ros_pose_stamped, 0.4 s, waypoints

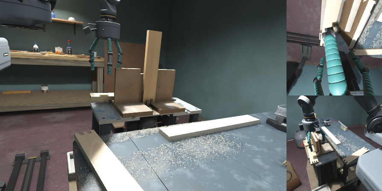R 464 301 156, 0 -1 -100, 82 -58 0, 118. Camera 284 -440 265, 43 86 -27, 90 -42 8
pose: {position: {x: 0.4643, y: 0.3014, z: 0.1557}, orientation: {x: 0.889, y: 0.459, z: -0.004, w: 0.003}}
gripper: {position: 0.1180}

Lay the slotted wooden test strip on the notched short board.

pose: {position: {x: 0.4711, y: 0.3461, z: 0.0647}, orientation: {x: 0.881, y: 0.473, z: 0.000, w: 0.000}}
